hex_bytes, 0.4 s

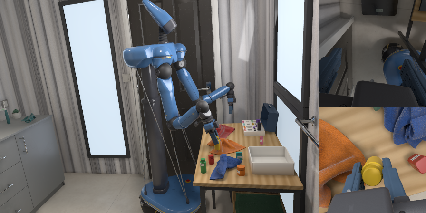R 276 610 1419, 31 94 -14, -40 0 -91, 31. L 574 676 2220, 0 100 0, -32 0 -95, 94. Base. Camera 712, -3 25 97, 99 11 0

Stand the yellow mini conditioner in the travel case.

94F43A7688317F77A6B1F800800800800800800000800800800
